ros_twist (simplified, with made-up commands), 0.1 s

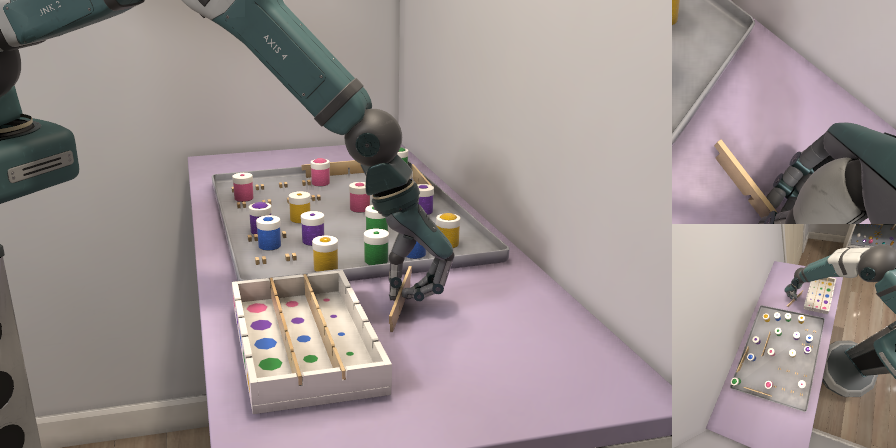R 262 -606 21, -17 23 -96, 40 -87 -28, 1, tips 13 28 126, 20 46 120, 5 42 113. Base. Camera -596 -1022 504, 79 49 -37, 52 -85 -2

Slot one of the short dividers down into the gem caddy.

twist: {linear: {x: 0.000, y: -0.001, z: 0.047}, angular: {x: 0.00, y: 0.00, z: 0.00}}
gripper: {position: 0.000}
thumb: {thumb_x: 0.000, thumb_y: 0.000, thumb_z: 0.000}
index: {index_x: 0.000, index_y: 0.000, index_z: 0.000}
middle: {middle_x: 0.000, middle_y: 0.000, middle_z: 0.000}
cmd_vel: {linear: {x: 0.000, y: 0.000}, angular: {z: 0.00}}
